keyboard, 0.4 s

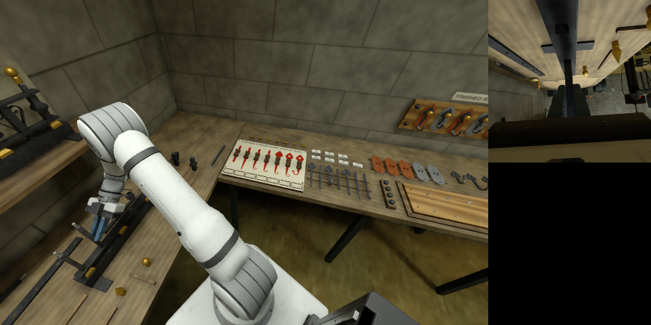R -502 635 292, -23 57 -79, 96 0 -28, 11. Base. Camera 774, 0 70 72, 100 0 0

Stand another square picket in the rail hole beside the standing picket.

> f23 x11
